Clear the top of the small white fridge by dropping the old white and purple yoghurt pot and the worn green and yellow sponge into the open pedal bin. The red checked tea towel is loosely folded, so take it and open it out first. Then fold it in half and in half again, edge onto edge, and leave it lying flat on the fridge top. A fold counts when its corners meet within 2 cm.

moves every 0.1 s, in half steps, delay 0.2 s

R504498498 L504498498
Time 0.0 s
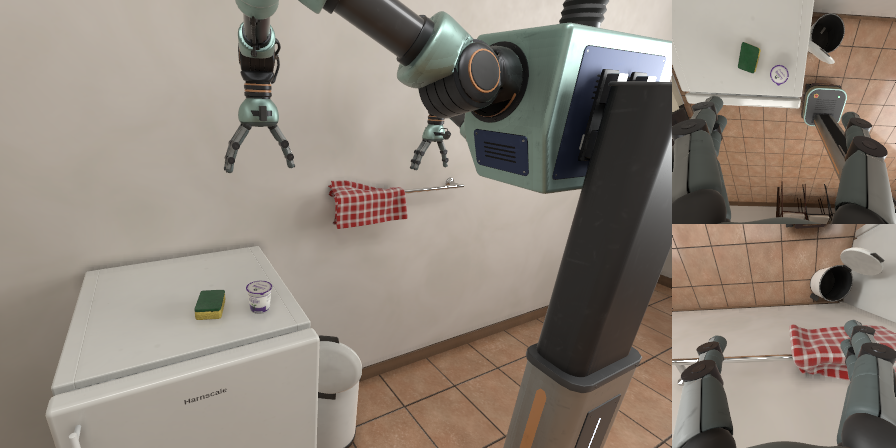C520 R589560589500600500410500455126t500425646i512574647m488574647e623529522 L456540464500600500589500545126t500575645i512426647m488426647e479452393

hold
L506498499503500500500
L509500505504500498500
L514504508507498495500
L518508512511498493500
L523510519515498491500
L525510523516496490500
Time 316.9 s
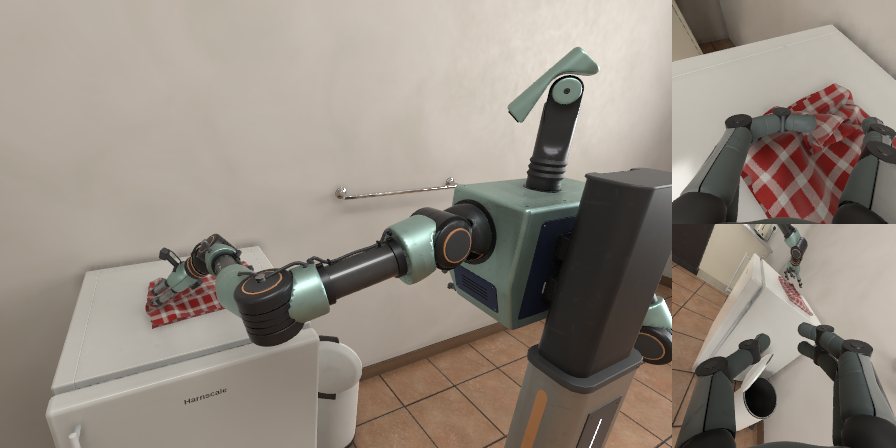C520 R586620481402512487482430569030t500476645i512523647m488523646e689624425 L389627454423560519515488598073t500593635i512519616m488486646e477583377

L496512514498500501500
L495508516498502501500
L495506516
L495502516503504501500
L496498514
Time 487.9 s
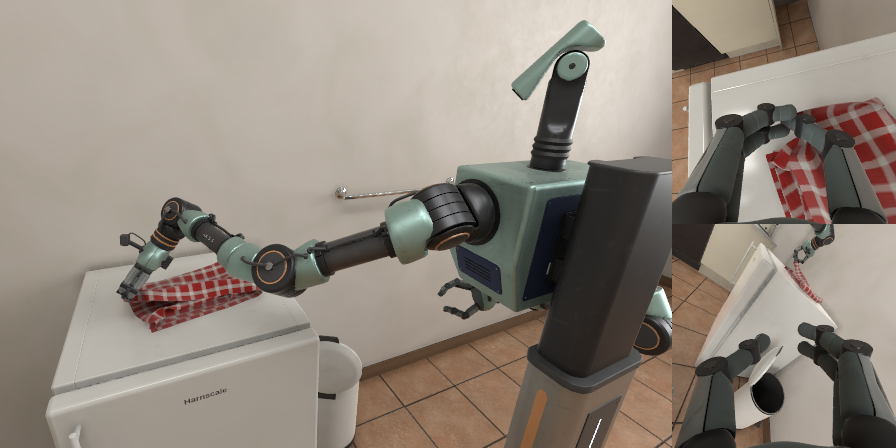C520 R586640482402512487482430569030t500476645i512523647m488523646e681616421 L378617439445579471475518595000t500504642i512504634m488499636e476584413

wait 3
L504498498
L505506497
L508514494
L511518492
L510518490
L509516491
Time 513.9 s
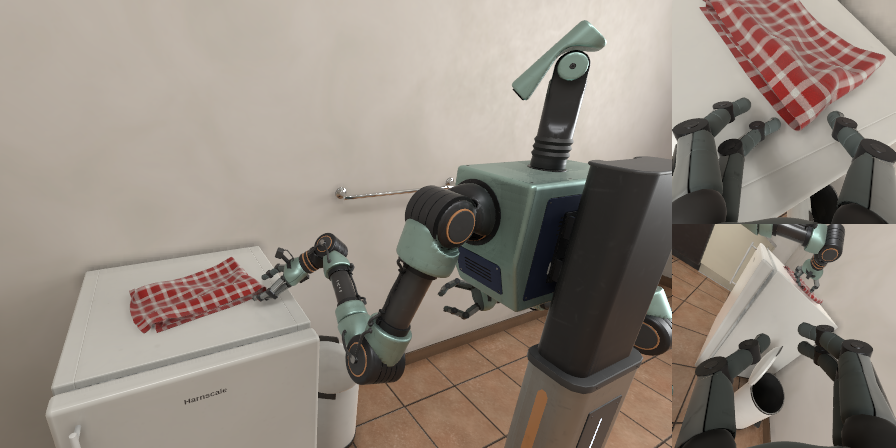C520 R586640482402512487483430569030t500476645i512523647m488523646e681616421 L452632475422562508498484599069t500558646i512456646m488489646e521625400

L494500510
L494498510
L492498511
L492498511
L492498511
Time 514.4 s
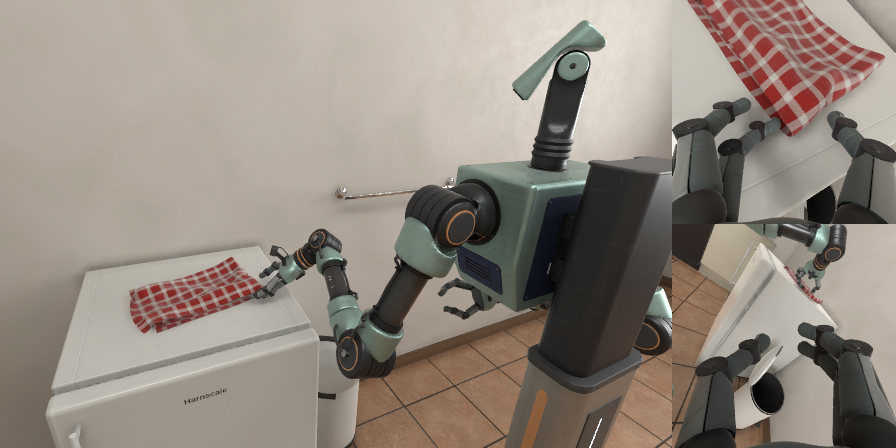C520 R586640482402512487483430569030t500476645i512523647m488523646e681616421 L450632478423563509498484599069t500558646i512456646m488489646e519624403

L493498508
L496498505
hold
hold
hold
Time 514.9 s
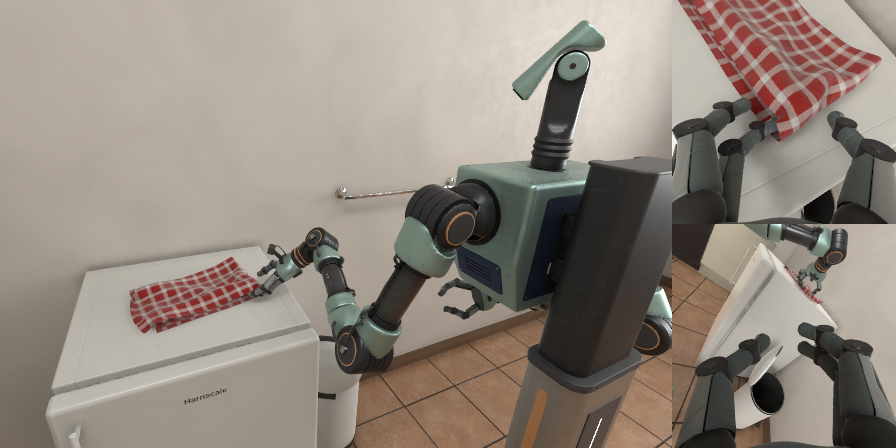C520 R586640482402512487483430569030t500476645i512523647m488523646e681616421 L448632480423563509498484599069t500558646i512456646m488489646e519624406

L502494499
L502492499
L502490499
L502490499
L499490498
L499490498
L499490498
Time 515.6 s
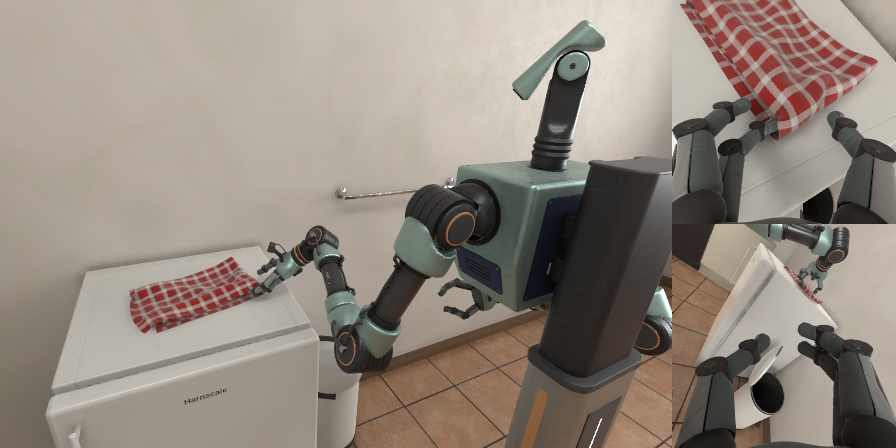C520 R586640482402512487483430569030t500476645i512523647m488523646e681616421 L448630480423563509498484599069t500558646i512456646m488489646e518624406

L500490500
L498490501
L497490499
L499494498
hold
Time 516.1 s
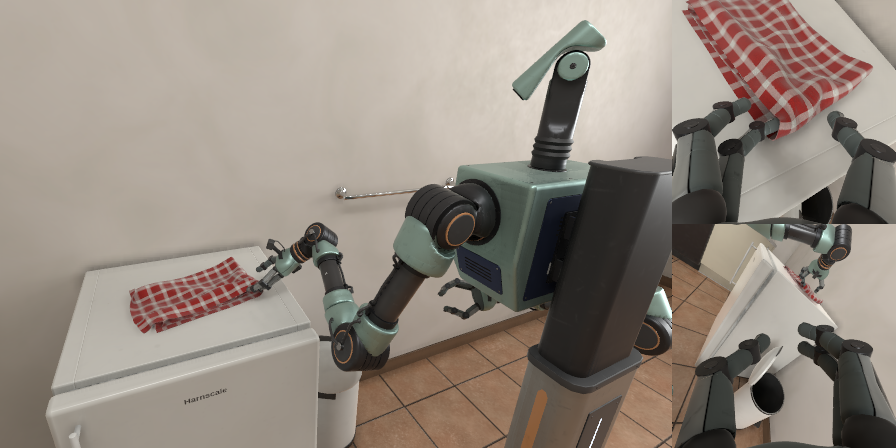C520 R586640482402512487483430569030t500476645i512523647m488523646e681616421 L447628480423563509498484599069t500558646i512456646m488489646e516623407

hold
L500498500500486496500
L497498499500474491500
L496498502499468489500
L496498502500470491500
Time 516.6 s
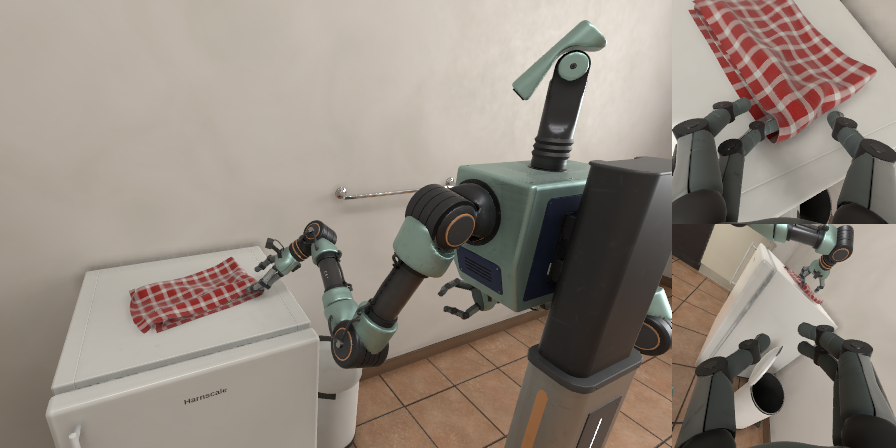C520 R586640482402512487483430569030t500476645i512523647m488523646e681616421 L447628480424565502488484598069t500558646i512456646m488489646e517623412

L498496501500480496500
hold
hold
hold
Lt500488500i500509500m500510495
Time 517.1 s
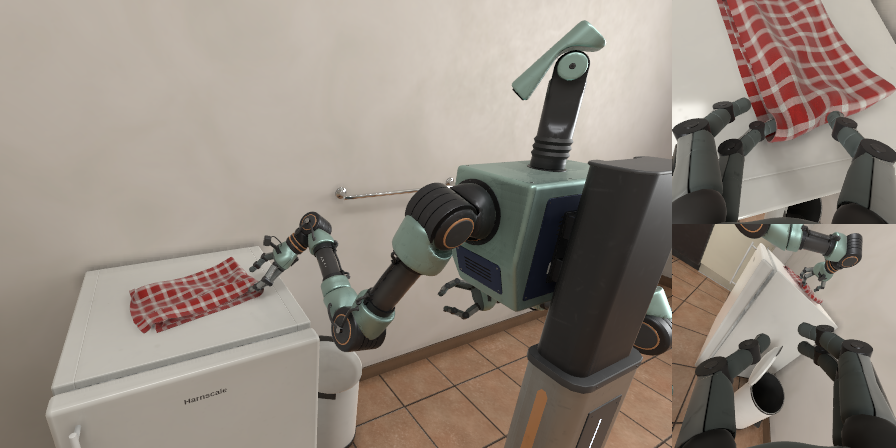C520 R586640482402512487483430569030t500476645i512523647m488523646e681616421 L446628480428568490473485595069t500558646i512456646m488489646e517621420

Lt500467500i500516501
Lt500471501i500518500
Lt500465493i500518499
Lt500468490i500518498
Lt500471489i500517497
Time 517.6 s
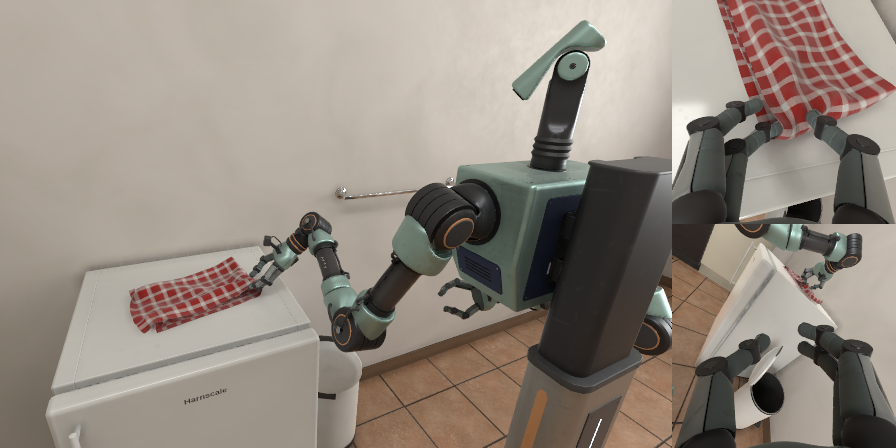C520 R586640482402512487482430569030t500476645i512523647m488523646e681616421 L446628480428568490473485595023t500526646i512473647m488498642e517621420

Lt500477490i500516497
Lt500478490i500515496
Lt500480490
hold
hold
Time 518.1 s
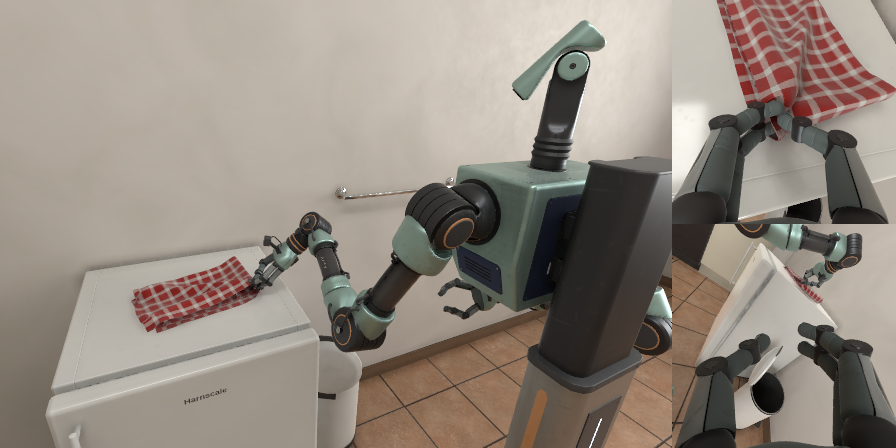C520 R586640482402512487482430569030t500476645i512523647m488523646e681616421 L446628480428568490473485595000t500499638i512491644m488490645e517621420

hold
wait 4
L505500502
L508502507
L509502509
L509502509
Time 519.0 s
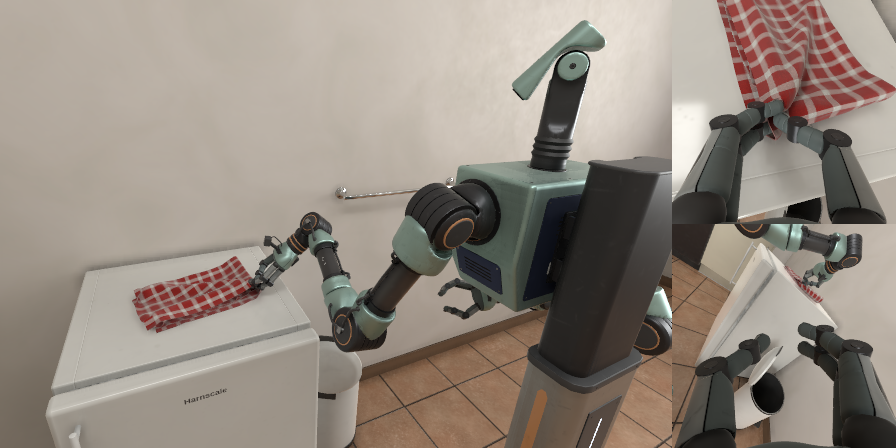C520 R586640482402512487482430569030t500476645i512523647m488523646e681616421 L447628481428568490473485595000t500497637i512491645m488488646e518622421

L509502509
L508502507
L505500504
hold
hold
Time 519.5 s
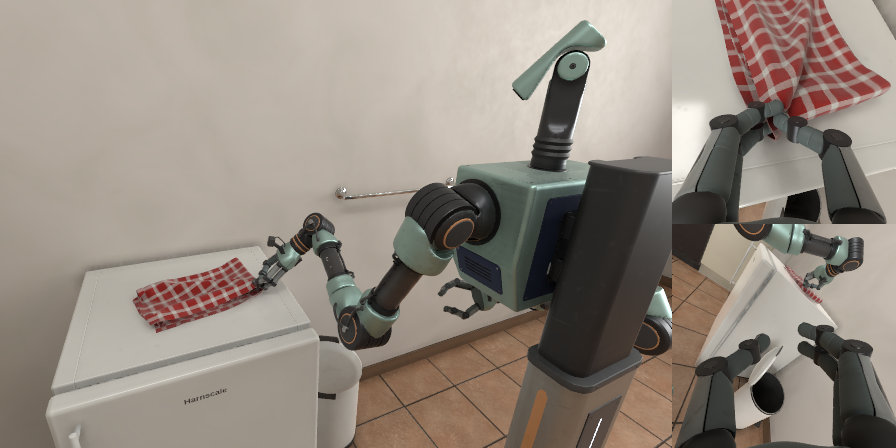C520 R586640482402512487483430569030t500476645i512523647m488523646e681616421 L448629483428568490473485595000t500497637i512491645m488488646e520622423

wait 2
L504500500499500503500
L507502501497500506500
L508502502496498509500
L506502503497498511500
L506506503496498514500
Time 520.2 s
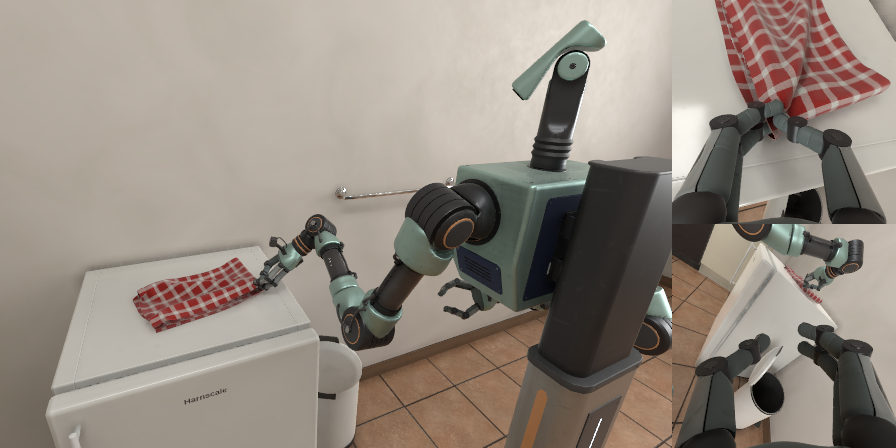C520 R586640482402512487482430569030t500476645i512523647m488523646e681616421 L449630484425565489473486595000t500497637i512491645m488488646e523623424

L509508504494498514500
Lt500489492
L504500500497500504500
hold
hold
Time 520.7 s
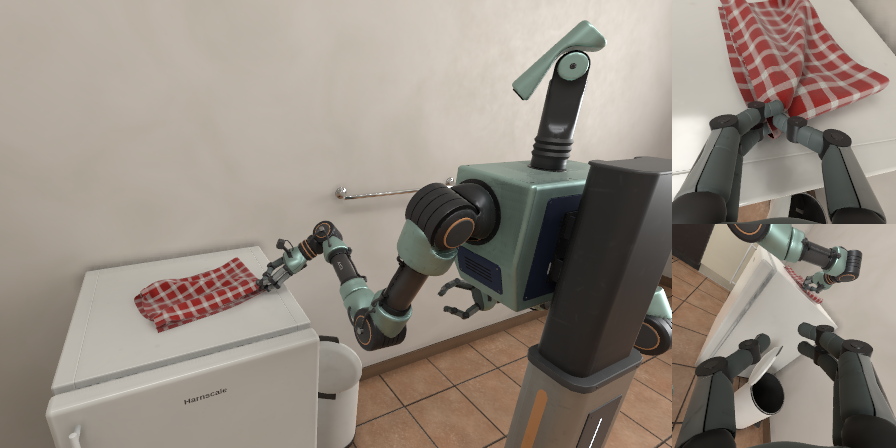C520 R586640482402512487483430569030t500476645i512523647m488523646e681616421 L450631485420558485473487596000t500497637i512491645m488488646e529624426

L501500497
L501502497
L501504497
L502504499
L502502499
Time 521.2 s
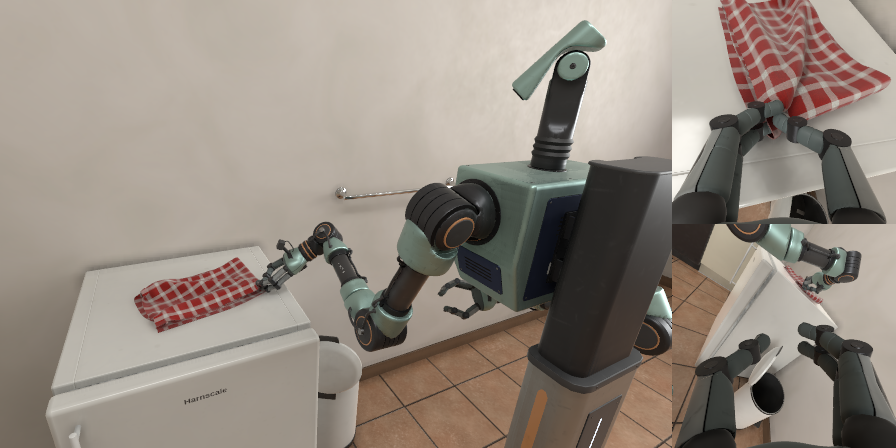C520 R586640482402512487483430569030t500476645i512523647m488523646e681616421 L450632485420558485474488596000t500497637i512491645m488488646e530625426

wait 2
Lt500525508i500494502m500501501
hold
Lt500526508
Lt500524503
Lt500520501
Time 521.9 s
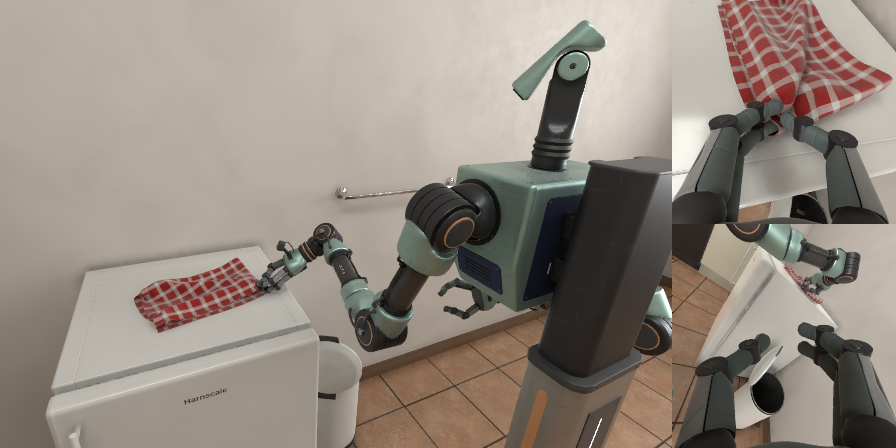C520 R586640482402512487483430569030t500476645i512523647m488523646e681616421 L450633485420558485474488596011t500516644i512487646m488489647e530625426

hold
hold
hold
hold
L499498498503486501500
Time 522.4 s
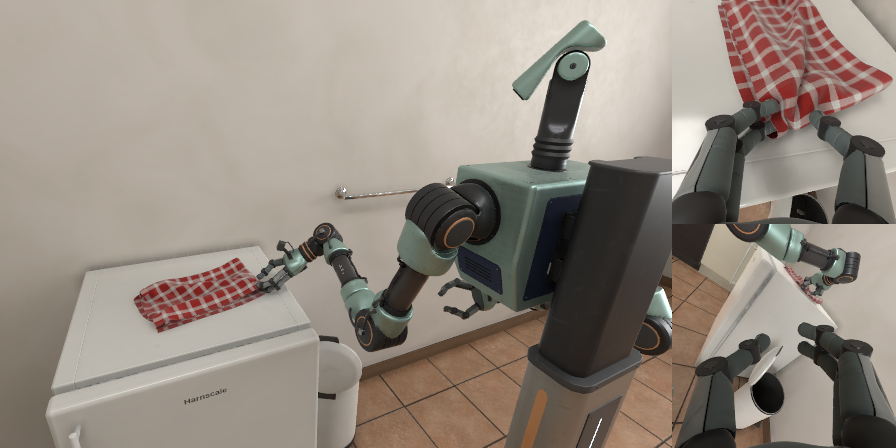C520 R586640482402512487483430569030t500476645i512523647m488523646e681616421 L450632485420558485474488596034t500539646i512486646m488489647e530625426

L497496499505472502500
L496498500500468500500m500499500
L496498500494470497500
L497500499485480492500
L498502501478492489500
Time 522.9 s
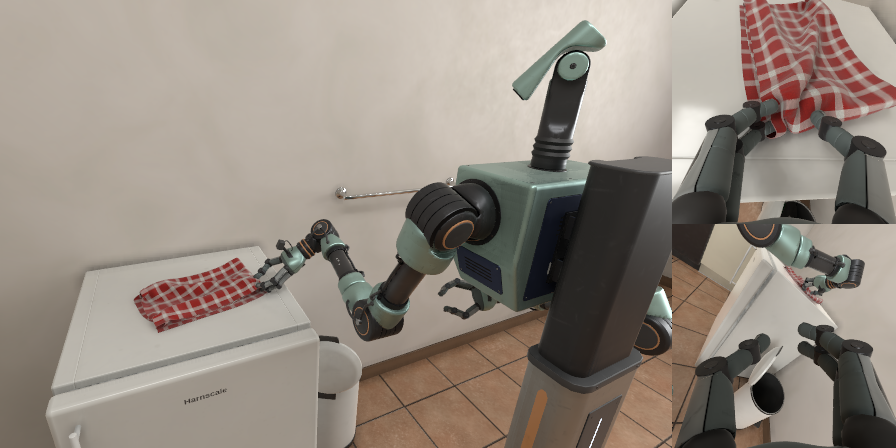C520 R586640482402512487483430569030t500476645i512523647m488523646e681616421 L449632485425558469454488588034t500539646i512486646m488489646e527621435

L498504501476498485500
L499506503479500486500
L500504500486500491500
Lm500498501
Lm500497502
